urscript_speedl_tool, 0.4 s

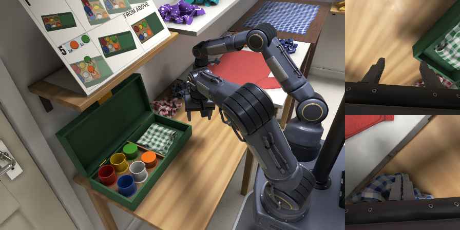R 91 783 1164, -2 100 5, 34 5 -94, 2. L 55 680 800, 0 97 26, -100 0 -1, 69. Base. Camera 802, -5 64 77, 100 8 0

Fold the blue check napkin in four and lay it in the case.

speedl(in_tool([0.011, 0.024, -0.050, -0.09, 0.00, 0.04]), a=5) # right
rq_move(246) # right
speedl(in_tool([0.000, 0.000, 0.000, 0.00, 0.00, 0.00]), a=5) # left
rq_move(95) # left
set_base([0.000, 0.000, 0.000])
